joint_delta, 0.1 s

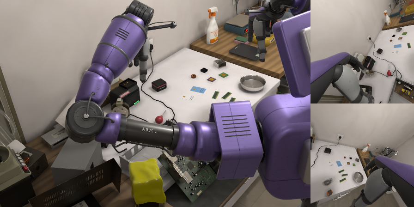R joints 120 7 -77 94 -100 102 -95, 656 94 417, 0 0 -100, 100 0 0, 122, tips 26 -19 216, 27 183 217, 11 76 130, -17 70 116, -37 68 105. L joints 24 106 16 117 95 -91 41, 535 660 417, -6 5 -100, -96 -26 5, 128, tips 27 -4 218, 41 -157 220, 11 -160 219, -17 -70 116, -37 -68 105. Torso joints 436. Camera -894 619 1236, 82 -2 -58, -6 -100 -5

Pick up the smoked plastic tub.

R500500500500500500500499t500500500i501500500m500500500r499500500l500500500 L484522462498446489556499t500501500i501500500m500501500r500500500l500500500
